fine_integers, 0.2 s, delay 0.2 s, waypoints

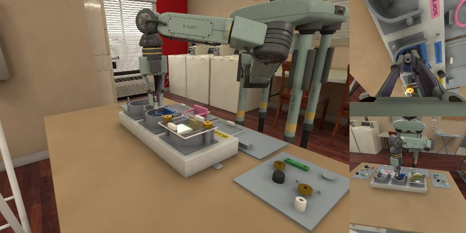R 725 -69 129, 0 0 -100, -94 35 0, 15. Base. Camera 1073 500 309, -56 -75 -34, -79 61 -3
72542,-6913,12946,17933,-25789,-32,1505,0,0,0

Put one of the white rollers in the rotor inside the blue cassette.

72542,-6913,12446,17926,-25765,23,928,-36,23,1
